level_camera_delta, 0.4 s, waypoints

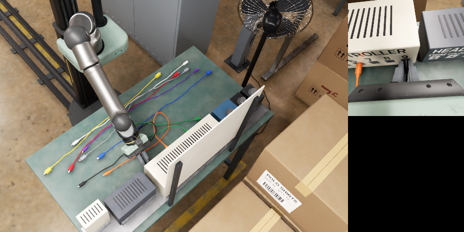R -21 1376 571, 45 74 -49, -73 0 -68, 11. Camera 2336, 6 86 51, 100 -7 0

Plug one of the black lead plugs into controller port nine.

R500500500499498499510
